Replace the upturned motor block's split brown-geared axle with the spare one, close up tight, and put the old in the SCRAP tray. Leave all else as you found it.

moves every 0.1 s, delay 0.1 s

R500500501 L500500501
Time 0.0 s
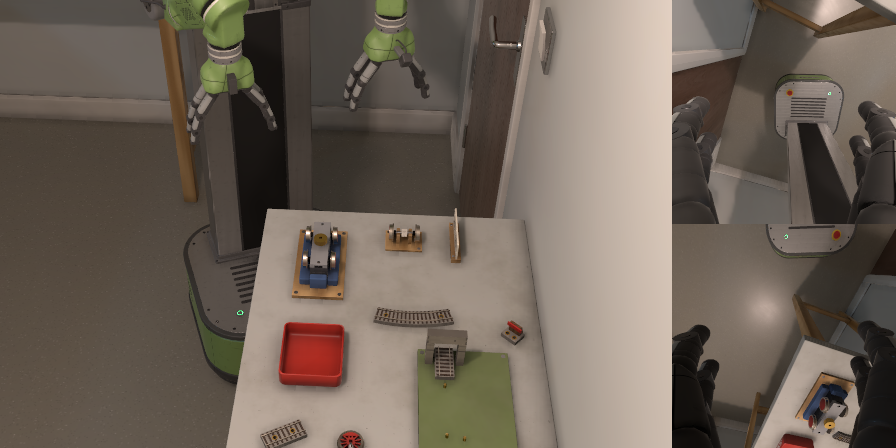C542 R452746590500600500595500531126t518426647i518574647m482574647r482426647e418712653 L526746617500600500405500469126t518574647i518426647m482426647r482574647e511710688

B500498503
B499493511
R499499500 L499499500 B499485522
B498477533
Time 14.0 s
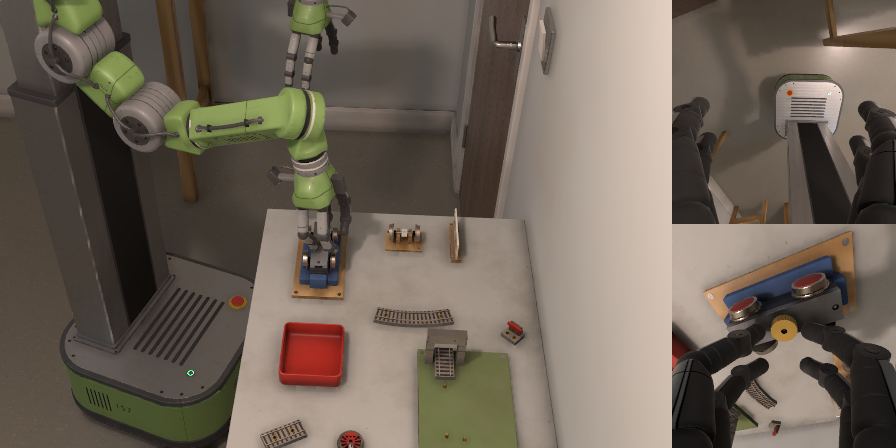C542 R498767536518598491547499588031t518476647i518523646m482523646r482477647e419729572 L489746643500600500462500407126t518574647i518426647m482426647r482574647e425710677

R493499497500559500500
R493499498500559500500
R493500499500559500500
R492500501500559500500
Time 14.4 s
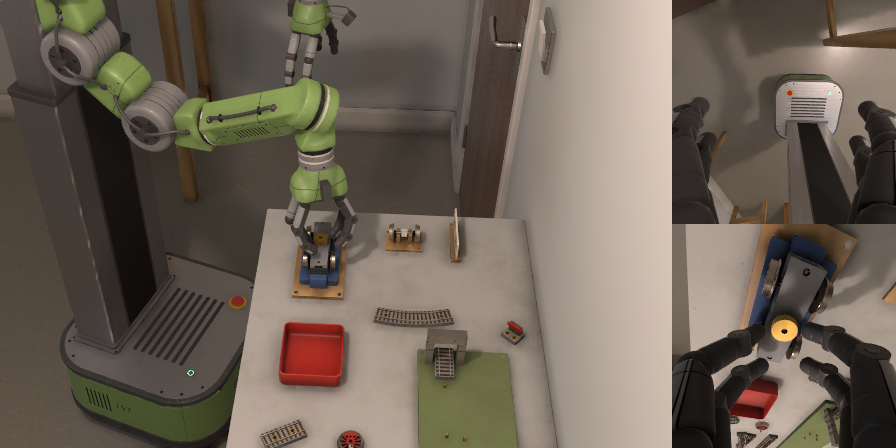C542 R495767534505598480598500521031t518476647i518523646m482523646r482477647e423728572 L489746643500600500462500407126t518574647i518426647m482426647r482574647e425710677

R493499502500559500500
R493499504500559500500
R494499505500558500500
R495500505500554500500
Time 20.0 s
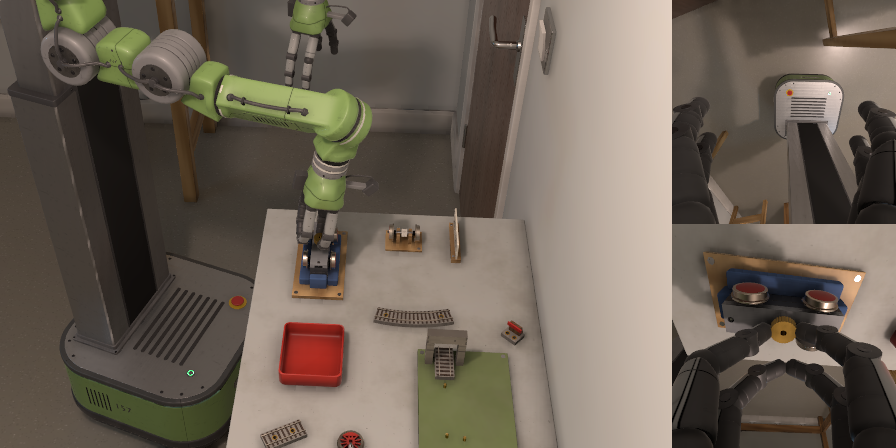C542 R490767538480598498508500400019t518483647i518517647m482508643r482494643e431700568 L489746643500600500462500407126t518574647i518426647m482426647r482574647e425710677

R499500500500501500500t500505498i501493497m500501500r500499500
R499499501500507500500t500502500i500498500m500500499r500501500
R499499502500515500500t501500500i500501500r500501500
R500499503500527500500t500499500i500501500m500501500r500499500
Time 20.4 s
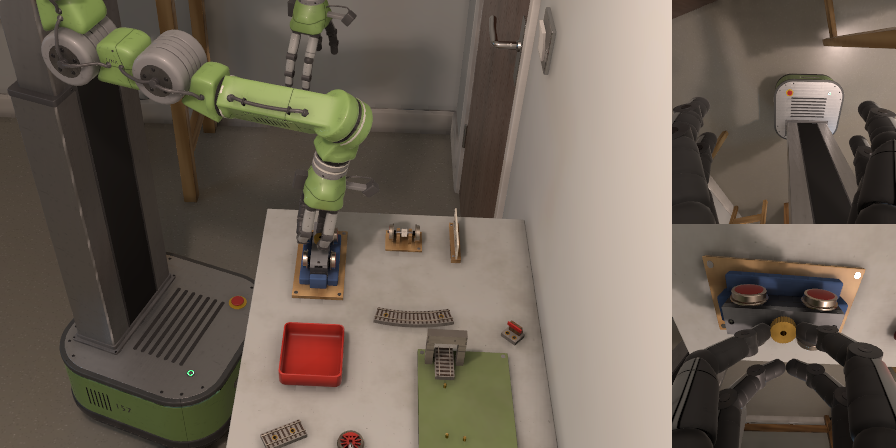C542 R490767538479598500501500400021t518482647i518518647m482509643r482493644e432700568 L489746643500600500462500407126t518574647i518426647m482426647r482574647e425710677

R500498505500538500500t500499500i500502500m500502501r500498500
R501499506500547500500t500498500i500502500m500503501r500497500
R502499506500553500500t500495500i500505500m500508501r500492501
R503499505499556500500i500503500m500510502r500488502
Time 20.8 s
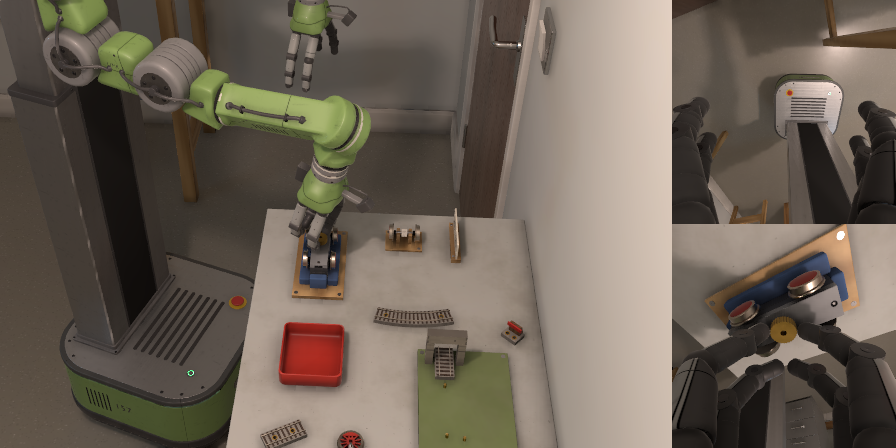C542 R491767541483598511445500416025t518479647i518520647m482511644r482491644e432703566 L489746643500600500462500407126t518574647i518426647m482426647r482574647e425710677

R504499504499556500500t500498499i500502500m500509502r500488502
R505500503500556499500m500506502r500491502
R506500502500556499500m500504501
R506499500500557500500
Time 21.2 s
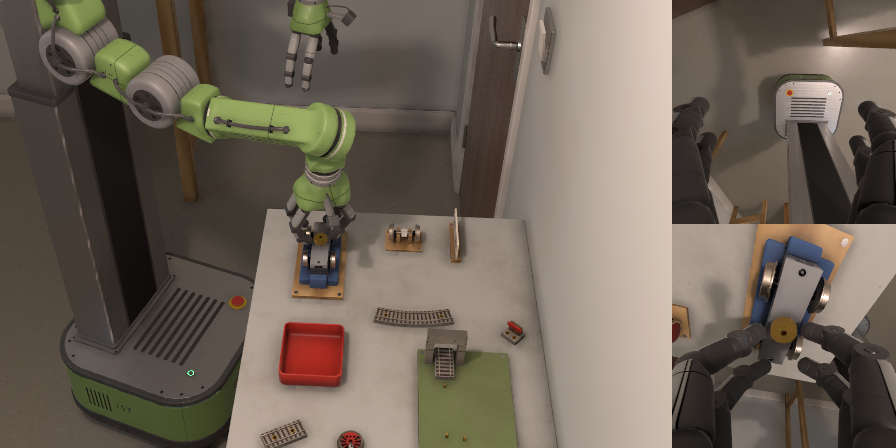C542 R494767542497598520401500484031t518476646i518523647m482521646r482479646e428711565 L489746643500600500462500407126t518574647i518426647m482426647r482574647e425710677

R506499499500557500500
R505500498500556500500m500501500r500499500
R504500497500556500500
R503500496500556500500
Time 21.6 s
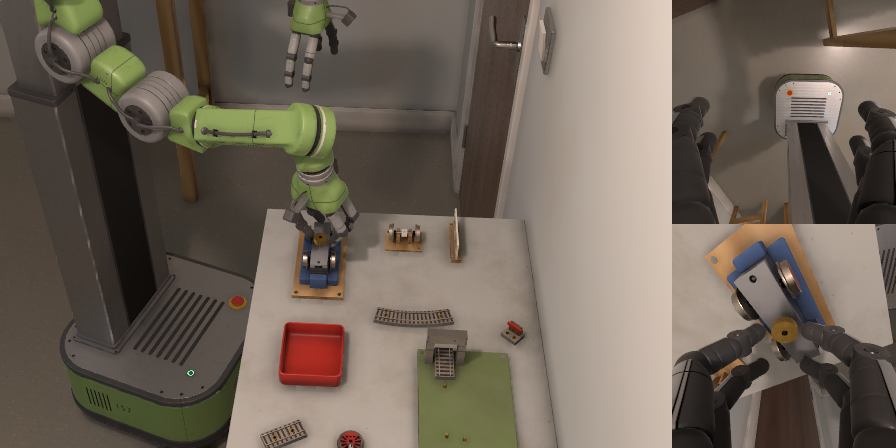C542 R497767541512598516421500562031t518477646i518523647m482523646r482477647e423720567 L489746643500600500462500407126t518574647i518426647m482426647r482574647e425710677

R503499495500556500500
R502499495500557500500
R501500494500556500500
R499500494500556500500
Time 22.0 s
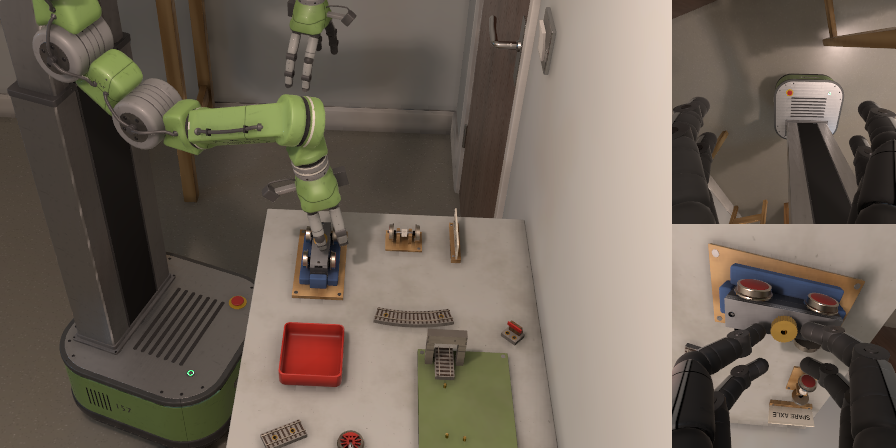C542 R498767539520598502492500600031t518477646i518523647m482523646r482477647e419726570 L489746643500600500462500407126t518574647i518426647m482426647r482574647e425710677

R497499494500556500500
R496499494500557500500
R495499495500556500500
R494499496500556500500
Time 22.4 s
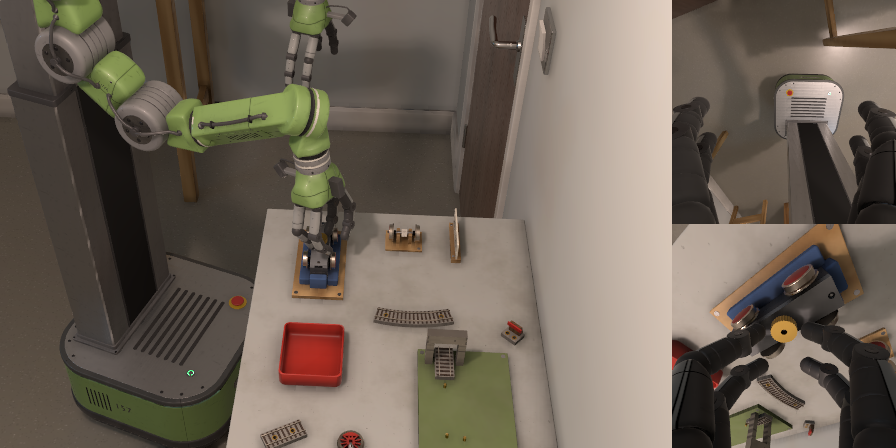C542 R497767535515598487568500573031t518477646i518523647m482523646r482477647e419728572 L489746643500600500462500407126t518574647i518426647m482426647r482574647e425710677

R494499498499556500500
R493500499499557500500
R492500500500556500500
R492499501500556500500
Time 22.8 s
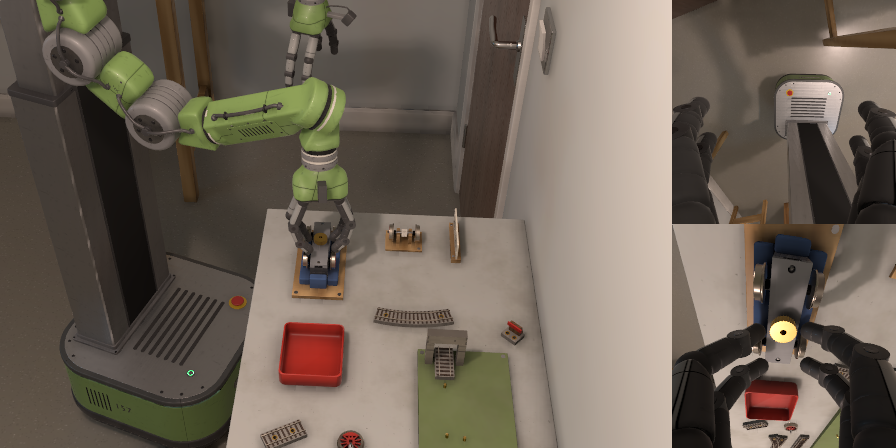C542 R494767534500598479600500499031t518477646i518523647m482523646r482477647e424728572 L489746643500600500462500407126t518574647i518426647m482426647r482574647e425710677

R493499503500556500500
R494499504500556500500
R495499505500555500500
R496500505500550500500
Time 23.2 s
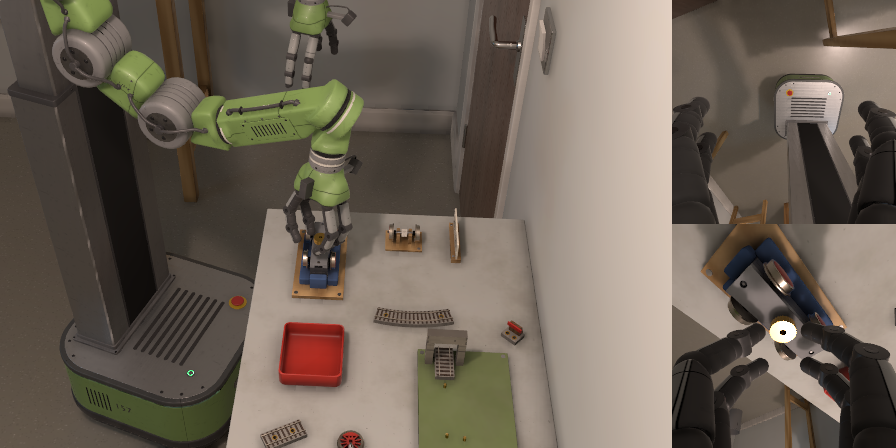C542 R491767536485598486567500426031t518477646i518523647m482523646r482477647e430725570 L489746643500600500462500407126t518574647i518426647m482426647r482574647e425710677

R497500505500544500500
R497500504500533500500
R498500503500521500500
R498500502500510500500
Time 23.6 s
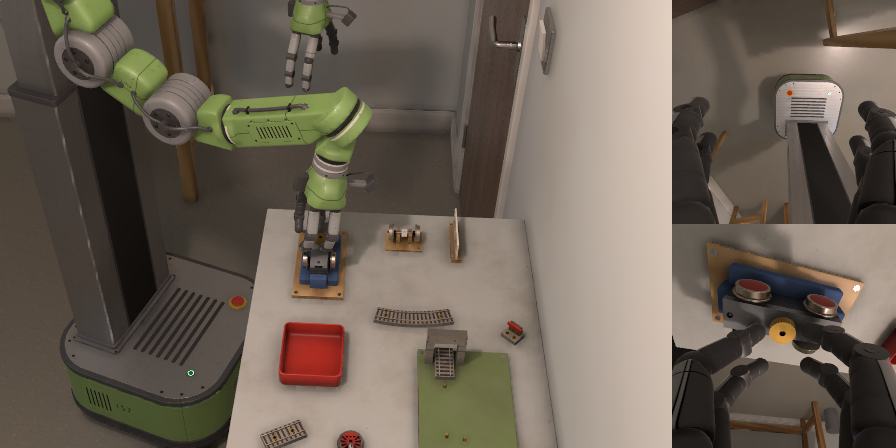C542 R490767538480598497516500401031t518477646i518523647m482523646r482477647e433721568 L489746643500600500462500407126t518574647i518426647m482426647r482574647e425710677

hold
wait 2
Rt500505500i500494500m500495500r500505500
R499498501t500509500
Rt500504500i500494500m500495500r500505500
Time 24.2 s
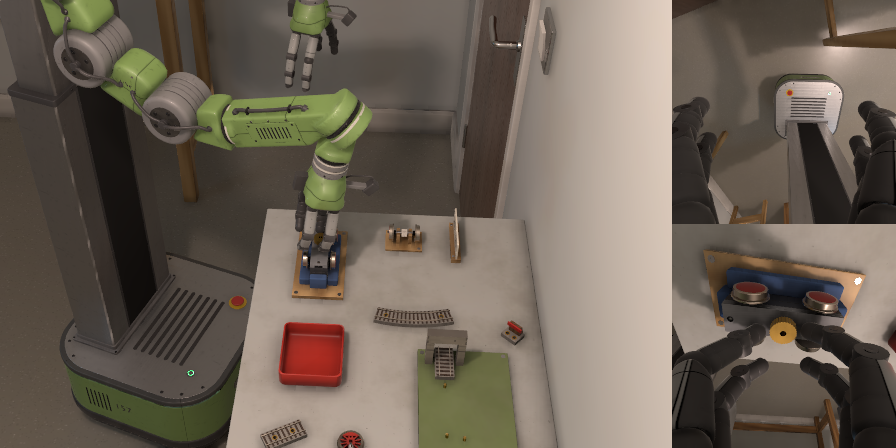C542 R490767538479598498511500401028t518478646i518522647m482522646r482477647e433721567 L489746643500600500462500407126t518574647i518426647m482426647r482574647e425710677

R499499500500501499500t500499500i500495500m500495500r500505500
Ri500499499m500495500r500505500
R499499500500499500500t500505499i500495498m500497499r500503499
R500499500500493500500t500509498i500489496m500493497r500507497
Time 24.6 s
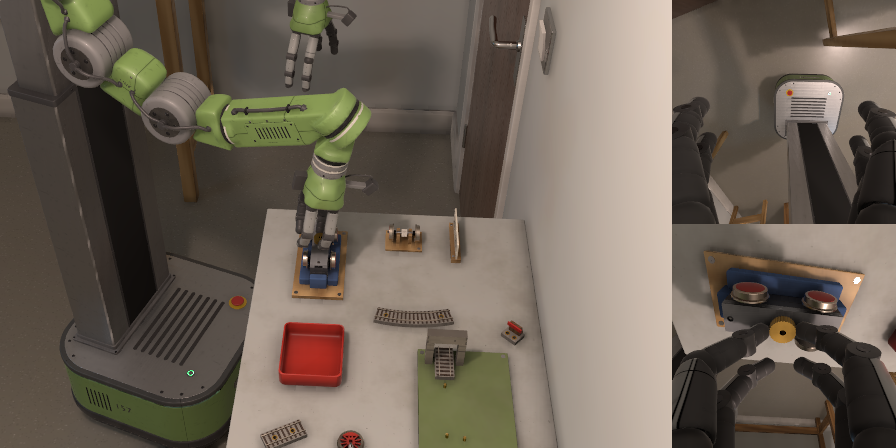C542 R490767538480598498510500400022t518480647i518518647m482516647r482484647e432721567 L489746643500600500462500407126t518574647i518426647m482426647r482574647e425710677

R500499499500485500500t500511496i500485494m500490495r500510495
R500499498500473500500
R501499496500462500500t500511496i500485494r500506498
R502499496500452500500t500510497i500485495r500503500
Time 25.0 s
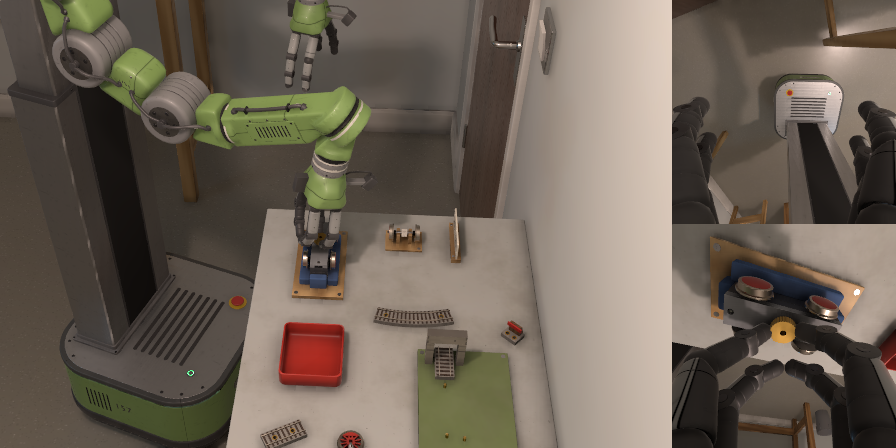C542 R490767537481598494532500405018t519483646i518517647m482507642r482493642e432721568 L489746643500600500462500407126t518574647i518426647m482426647r482574647e425710677

R503499496500446500500m500498500
R504499497500444500500
R505499497500444499500
R506499499500444499500
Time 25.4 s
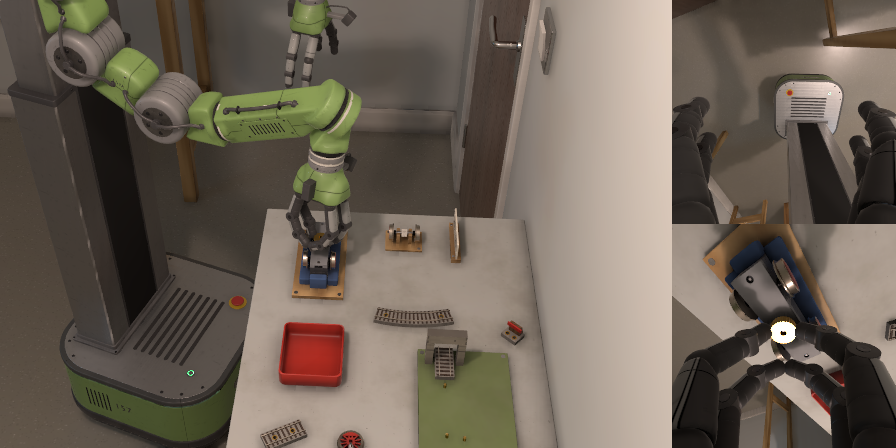C542 R492767535490598482588500453018t519483647i518517647m482507643r482494643e428723571 L489746643500600500462500407126t518574647i518426647m482426647r482574647e425710677

R506499500500444500500
R506499501500445500500
R505499503500444500500
R504500504500444500500
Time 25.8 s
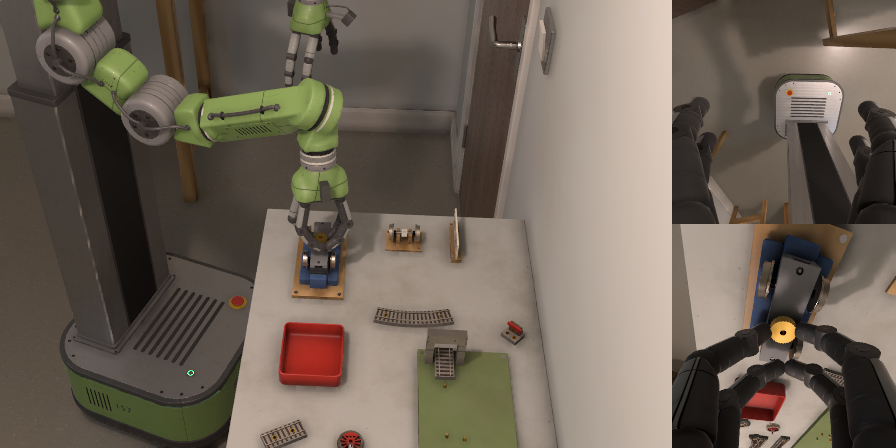C542 R496767535507598481594500533018t519483647i518517647m482507643r482494643e422726573 L489746643500600500462500407126t518574647i518426647m482426647r482574647e425710677

R504500505500444500500
R503499506500444500500
R501499507500444500500
R500500507500443500500
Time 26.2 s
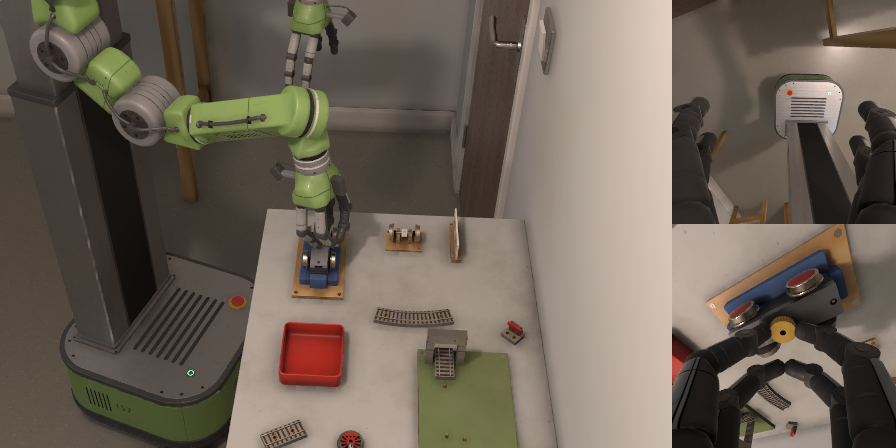C542 R498767537518598492540500592018t519483647i518517647m482507643r482494643e418725572 L489746643500600500462500407126t518574647i518426647m482426647r482574647e425710677

R499499507500443500500
R497499506500444500500
R496500506500444500500
R495499505500443500500
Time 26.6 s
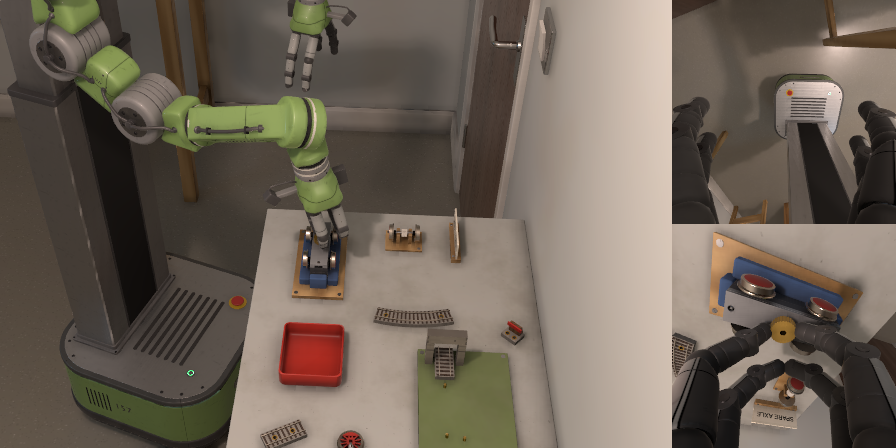C542 R498767540518598508459500591018t519483647i518517647m482507643r482494643e420722569 L489746643500600500462500407126t518574647i518426647m482426647r482574647e425710677

R494499505501443500500
R494500503501443500500
R493500502500443500500
R493499501500444499500
